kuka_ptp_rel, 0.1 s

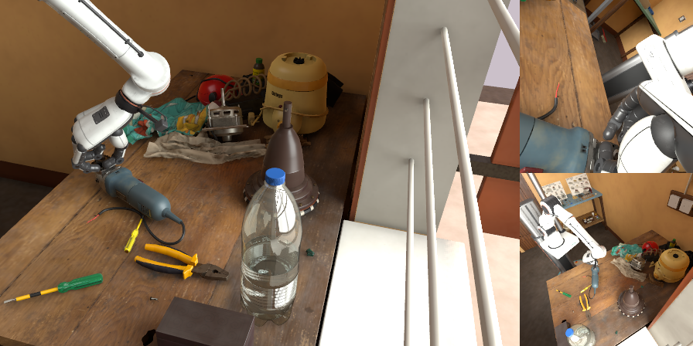R joints -5 43 96 -27 99 126, 484 54 824, -12 27 -96, -93 -36 1, 0, tips 24 54 155, 26 80 157, 9 62 105, -14 57 93, -30 56 84. Torso joints 534. Base. Camera 711 -999 1511, 14 81 -56, 99 -15 3

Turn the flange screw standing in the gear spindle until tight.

PTP_REL {A1 0.55, A2 -0.12, A3 0.20, A4 1.18, A5 -0.18, A6 1.21}
